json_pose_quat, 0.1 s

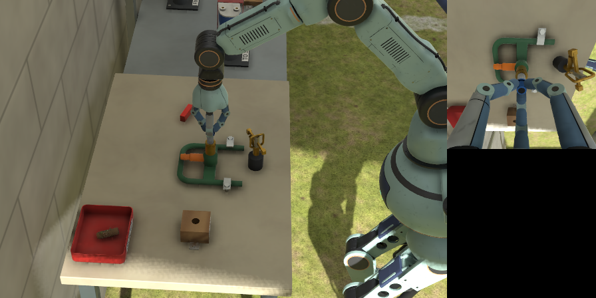R 541 57 986, -1 0 -100, -92 39 0, 11, tips 0 -13 146, 12 7 146, -12 7 146. Base. Camera 310 1494 2265, 10 -73 -68, -99 -15 1
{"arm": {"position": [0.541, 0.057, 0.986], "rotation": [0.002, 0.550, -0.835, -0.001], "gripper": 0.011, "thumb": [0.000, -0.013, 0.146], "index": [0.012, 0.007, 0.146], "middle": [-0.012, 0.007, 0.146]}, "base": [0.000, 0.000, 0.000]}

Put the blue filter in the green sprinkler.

{"arm": {"position": [0.541, 0.057, 0.973], "gripper": 0.000, "thumb": [0.000, -0.002, 0.140], "index": [-0.003, -0.002, 0.137], "middle": [0.003, -0.002, 0.137]}}
